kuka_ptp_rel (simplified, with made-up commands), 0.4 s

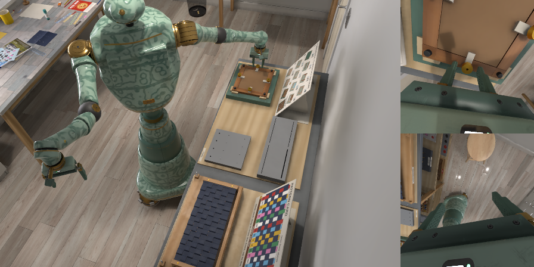R joints 75 -3 37 55 68 160 79, 576 -360 402, 0 1 -100, 0 -100 -1, 110. L joints -45 35 73 42 82 -86 -94, -176 710 89, -1 -1 -100, -45 -89 1, 46. Torso joints 491. Base. Camera 1355 40 1510, -61 10 -79, 24 97 -6

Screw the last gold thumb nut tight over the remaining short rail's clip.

R: PTP_REL {A1 0.06, A2 0.08, A3 -0.07, A4 -0.15, A5 0.09, A6 0.02, A7 0.06}
L: PTP_REL {A1 -7.86, A2 -9.04, A3 7.65, A4 21.79, A5 5.99, A6 -14.30, A7 12.66}
L: GRIP(75.6)
